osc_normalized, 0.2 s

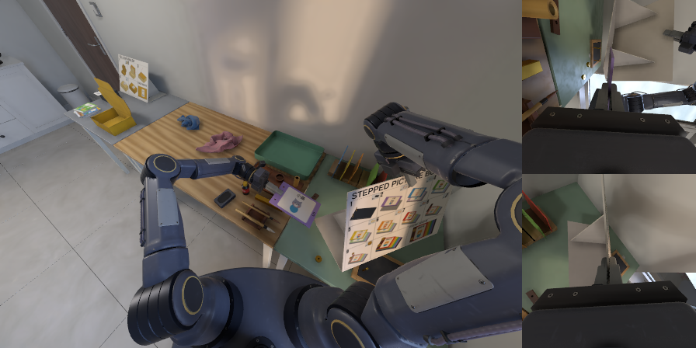R 389 -403 1117, -15 -65 -75, -82 -34 46, 3. L 452 -42 923, -50 -85 -14, -7 -13 99, 4. Base. Head 4 50. Camera 50 5 1519, 64 5 -77, 7 -100 0

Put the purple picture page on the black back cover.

[0.077, -0.082, -0.046, -0.001, 0.011, -0.237, 1.00, 0.000, 0.000, 0.000, 0.000, 0.000, 0.000, 1.00, 0.000, 0.000, 0.000, 0.000, 0.000]
